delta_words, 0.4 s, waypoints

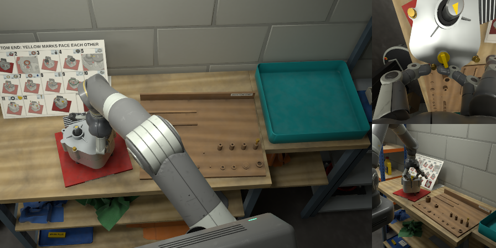R -218 1276 752, 0 100 0, 9 0 100, 12, tips 0 -18 158, 30 121 160, 0 17 160, -30 121 160. Base. Camera 1441, 4 84 54, 100 -4 0

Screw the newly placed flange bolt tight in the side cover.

R right 0 cw 1 close 10t500505501i500504496m500495500r500503497 B500500500
